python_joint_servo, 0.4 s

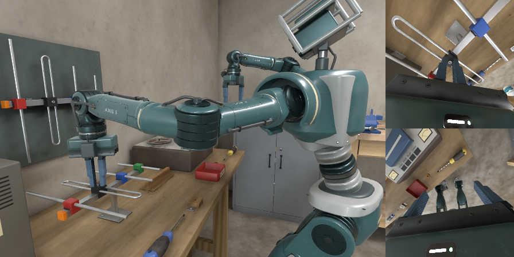R joints 121 24 -97 85 -62 98 -118, 457 -84 305, 0 0 -100, 0 -100 0, 110. L joints -22 86 32 75 84 -99 -55, 335 646 128, -2 -1 -100, -60 -80 2, 15. Torso joints 380. Base. Camera -249 823 366, 74 -65 -18, -67 -75 -2
right.servo_j([2.108, 0.418, -1.693, 1.492, -1.090, 1.709, -2.064])
right.gripper.move(0.110)
left.servo_j([-0.385, 1.495, 0.550, 1.308, 1.459, -1.730, -0.953])
left.gripper.move(0.015)
torso.move(0.380)
base.move(0.000, 0.000, 0.000)

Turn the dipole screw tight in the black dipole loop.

left.servo_j([-0.348, 1.491, 0.518, 1.306, 1.454, -1.733, -0.061])
